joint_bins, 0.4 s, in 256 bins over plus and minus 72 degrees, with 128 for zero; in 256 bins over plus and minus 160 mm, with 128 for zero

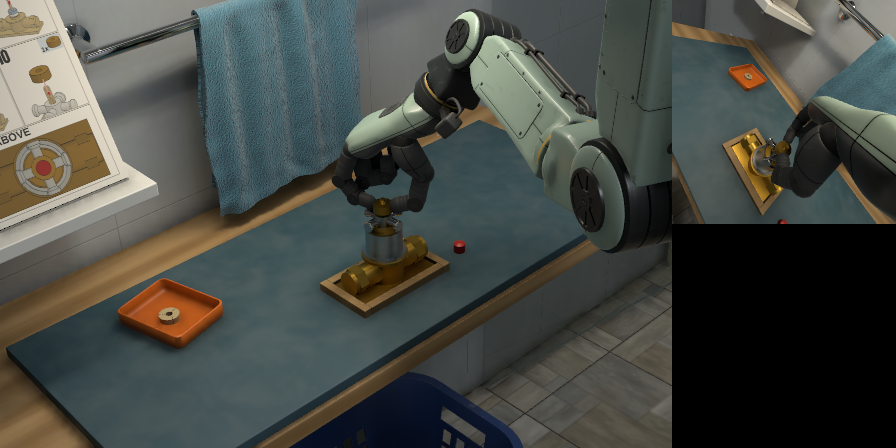R joints 44 -5 102 29 -75 -53, 448 -204 123, -1 0 -100, 99 13 -1, 9, tips 22 36 129, 24 74 130, 8 54 76, -13 52 67. Torso joints 786. Camera -98 792 814, 45 -72 -53, -87 -50 -6

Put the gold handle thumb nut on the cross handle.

116 119 137 100 148 184 0 128 128 128 128 128 128 128 128 128 128 128 128 128
